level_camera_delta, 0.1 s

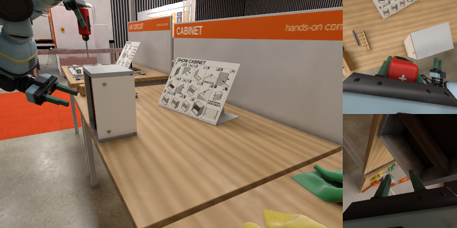R -357 205 750, 95 30 -6, 19 -41 89, 50. L -379 -48 1049, 35 94 0, -2 1 -100, 42. Base. Camera 1139, 0 33 94, 100 -1 0

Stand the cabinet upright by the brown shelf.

R498515521484474486500 L500499500500500500490 B500500500
